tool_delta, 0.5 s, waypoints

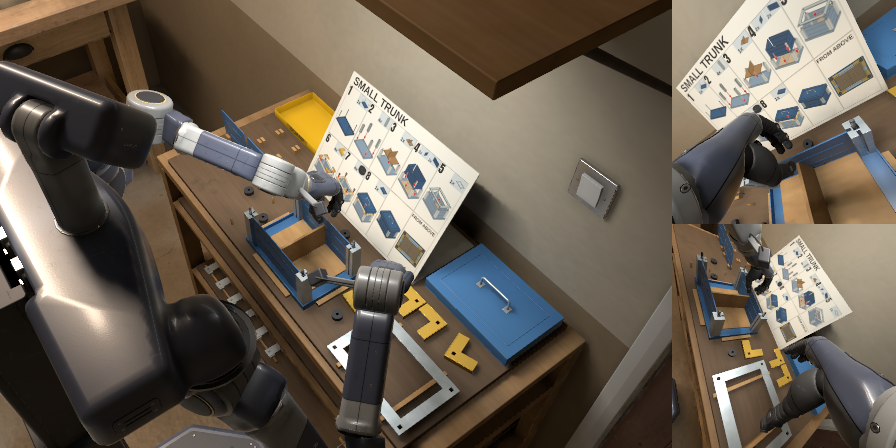R 74 1005 670, 0 100 0, 24 0 97, 96, tips 15 -12 123, 21 106 124, 4 106 125, -13 107 122, -28 104 102. L -24 1102 974, 2 100 5, -73 5 -69, 17, tips 15 -31 125, 24 -63 125, 7 -63 125, -10 -40 66, -21 -39 59. Base. Camera 1222, 0 76 65, 100 0 0

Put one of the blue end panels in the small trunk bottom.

R500500500t500500500r500500500 L412489464500501505501t500500500i500500500m500500500r500500500l500500500 B500500500
